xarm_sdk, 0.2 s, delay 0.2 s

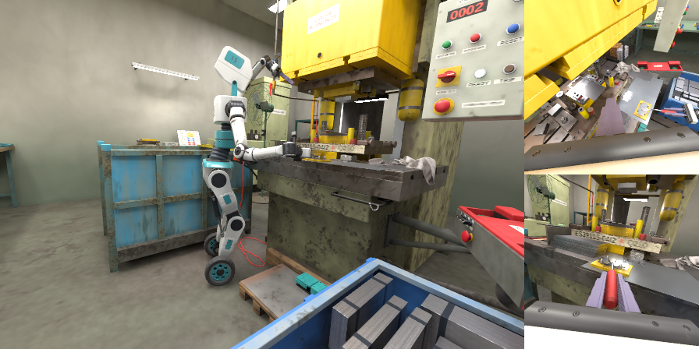R 428 -482 815, 72 68 -14, 69 -73 0, 24. L 469 -83 1300, 69 -39 -61, -49 -87 0, 0. Base. Camera -150 -1609 890, 27 95 -16, 96 -26 4
right.set_servo_cartesian([428.4, -481.9, 814.9, 179.4, -81.7, 44.0])
right.set_gripper_position(156)
left.set_servo_cartesian([469.4, -83.5, 1299.9, 179.7, -52.2, -28.8])
left.set_gripper_position(0)
base.move(0.0, 0.0, 0.0)

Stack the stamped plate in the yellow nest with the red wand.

right.set_servo_cartesian([429.7, -481.7, 806.4, 179.2, -82.2, 44.2])
right.set_gripper_position(91)
left.set_servo_cartesian([469.3, -83.2, 1299.9, 179.7, -52.2, -28.8])
